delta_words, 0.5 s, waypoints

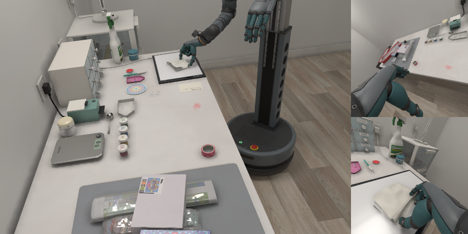R -4 691 1484, -34 93 -13, -62 -12 77, 44, tips 16 7 125, 15 89 126, 6 43 74, -10 40 66, -21 39 60. L 252 410 1064, 0 100 0, 62 0 79, 96, tips 15 12 123, 21 -106 124, 4 -106 125, -13 -107 122, -28 -104 102. Camera 1459, -5 58 82, 100 9 0

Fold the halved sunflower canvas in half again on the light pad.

R left 1 down 6 away 6 tipnear 4 cw 4 tipright 4 open 15t498487499i500507499m500500500r500500500l500500500 L left 1
